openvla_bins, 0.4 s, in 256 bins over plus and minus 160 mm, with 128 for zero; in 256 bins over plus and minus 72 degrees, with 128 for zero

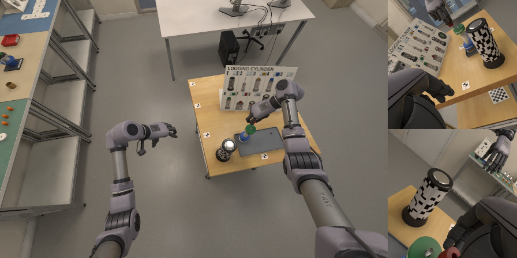R 320 -39 802, -1 41 91, -96 24 -11, 15, tips 15 32 124, 22 59 125, 5 64 125, -12 43 56, -28 40 51. L -145 55 741, 0 41 91, -87 45 -20, 96, tips 15 12 123, 26 -105 124, 5 -106 125, -16 -106 122, -40 -102 103. Base. Head -11 66. Camera 1802, 0 -41 -91

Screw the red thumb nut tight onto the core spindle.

118 127 128 128 125 122 0 128 128 128 128 128 128 128 128 128 128 128 128 128 128 128 128 128 128 128 128 128 255 128 128 128 128 128 128 128 128 128 128 128 128 128 128 128 128 128 128 128 128
